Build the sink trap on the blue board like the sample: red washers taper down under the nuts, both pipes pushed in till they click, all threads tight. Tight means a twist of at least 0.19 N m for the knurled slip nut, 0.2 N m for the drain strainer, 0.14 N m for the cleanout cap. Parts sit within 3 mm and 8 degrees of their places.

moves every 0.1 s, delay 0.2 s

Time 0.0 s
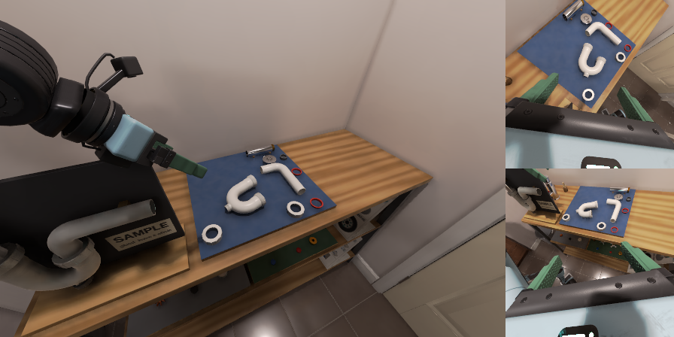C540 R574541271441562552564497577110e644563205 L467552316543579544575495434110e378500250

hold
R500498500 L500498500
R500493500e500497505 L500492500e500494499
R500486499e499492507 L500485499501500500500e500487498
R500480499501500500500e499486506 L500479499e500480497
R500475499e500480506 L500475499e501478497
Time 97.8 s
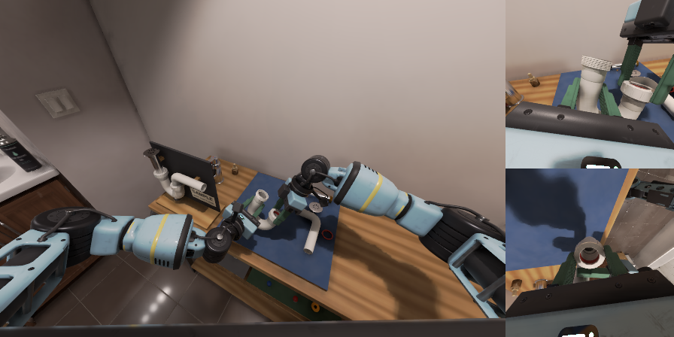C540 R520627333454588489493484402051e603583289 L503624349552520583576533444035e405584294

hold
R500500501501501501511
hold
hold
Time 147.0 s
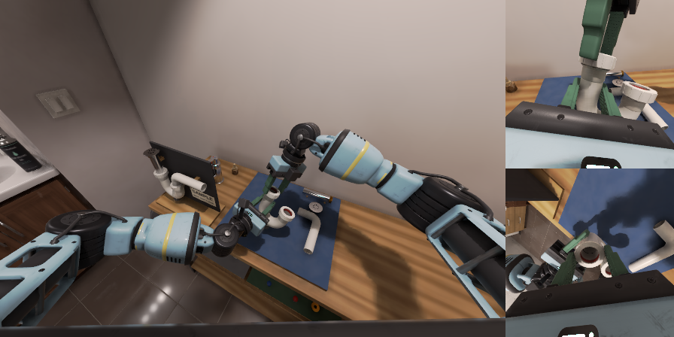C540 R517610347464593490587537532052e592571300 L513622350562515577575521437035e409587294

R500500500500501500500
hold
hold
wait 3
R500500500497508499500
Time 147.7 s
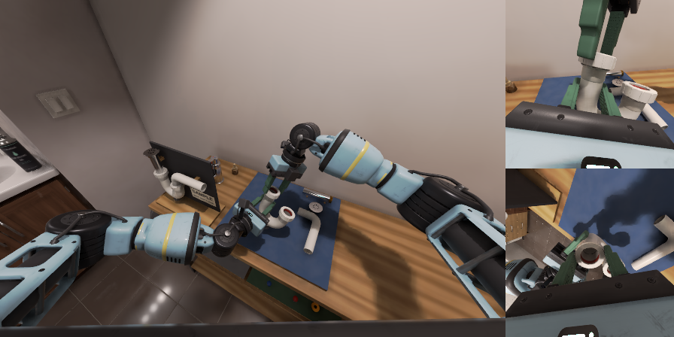C540 R517610347464593490588537529052e592571300 L513622350562515577574521437035e409587294

R500500500494515498500
R500499500494515498500
R500499500496511499500
hold
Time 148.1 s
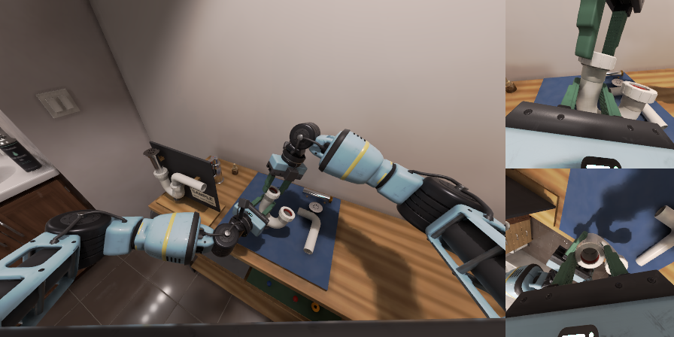C540 R517610347465593490591537518052e592571300 L513622350562515577574521436035e409587294

R500500500499503500500
hold
hold
hold
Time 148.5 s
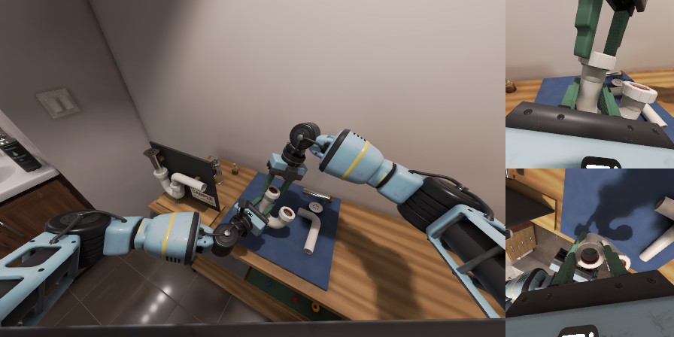C540 R517610347465593490593536508052e592571300 L513622350562515577574521436035e409587294

R500500500499501500510
hold
R500499500500501500500
hold
R502495501
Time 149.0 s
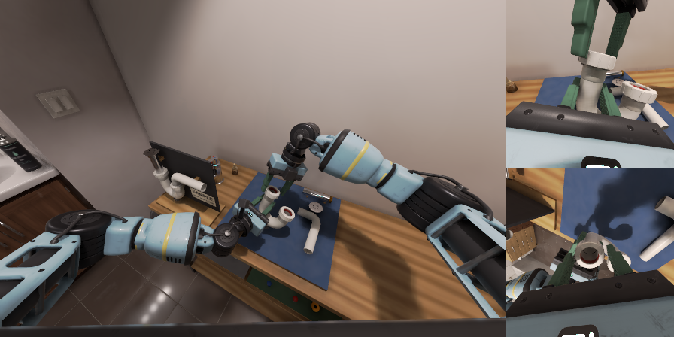C540 R517610347464593490593536507061e592571300 L513622350561515578575521437035e409587294

R506486502
R511479504499505499500 L501500500498500501500
R516480506497515498500 L502502500495499502500
R522489510495526497500 L505505501492499503500
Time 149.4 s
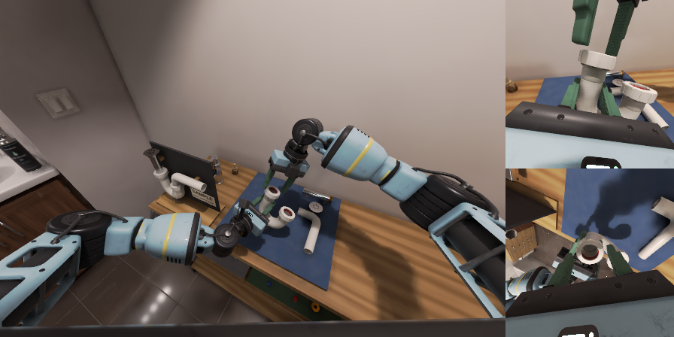C540 R519606348464593490593536506061e593569300 L513622350561515578575521437035e409587294

R529502515494535496500 L507508501488498504500
R535513518494540496500 L509509502486497505500
R540522521494542498500 L511509503486497505500
R543527522494543499500 L512510503487497506500
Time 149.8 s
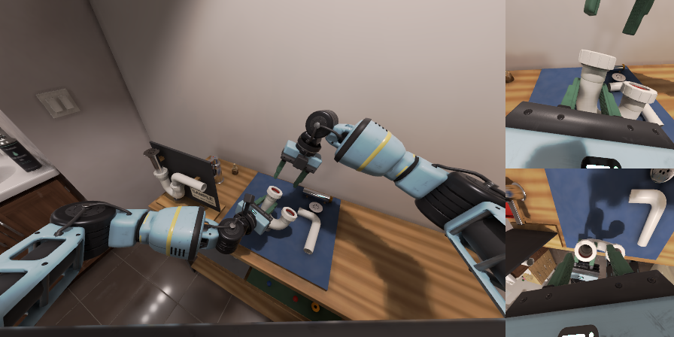C540 R530604353467594499588531464062e598566298 L515625350558529576576516436035e412583297

R543530523495542500500 L513511502487497506500
R542532523495541501500 L513511502487497505500
R542534522496540503500 L512511502487497505500
R541533522497538504500 L512510502488497505500
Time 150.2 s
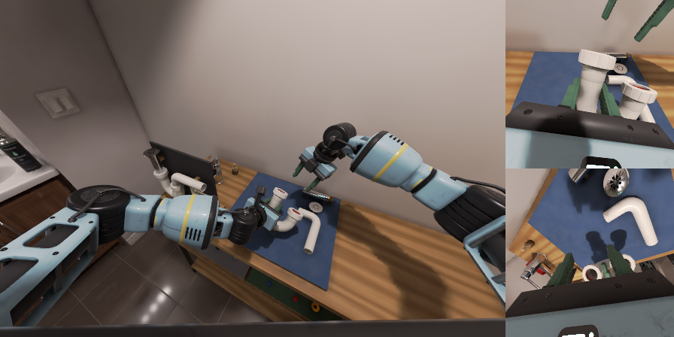C540 R548616362470595511549525416062e606570292 L521629351552548571578509438035e420577302

R539532521497537504500 L512509501489496505500
R535530520497534505500 L512509501489496505500
R530526517498531505500 L510507501490497504500
R525521514499527505500 L508506500492497503500
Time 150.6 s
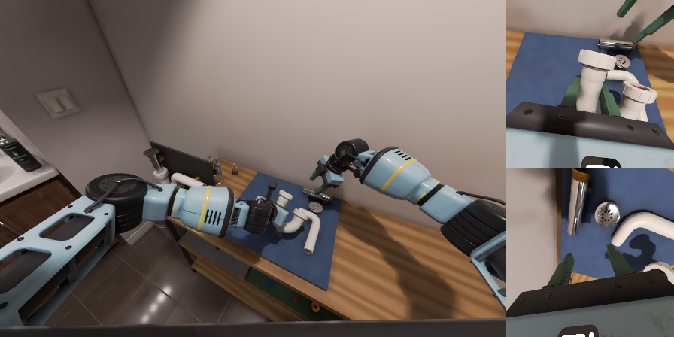C540 R566630371474594522494521402062e610576288 L526633352544563564580504441035e431571305

R519517511499522504500 L506505500494498503500
R513512507499514503500 L504503500495499502500
R505504503500506501500 L502501500498499501500
R501500501
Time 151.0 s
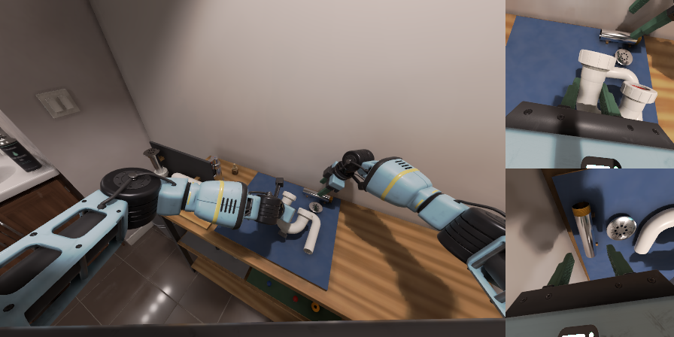C540 R576639377477593529457517411061e610580287 L530636352538572558582502443035e439568306

L500500500500500500500
hold
hold
hold
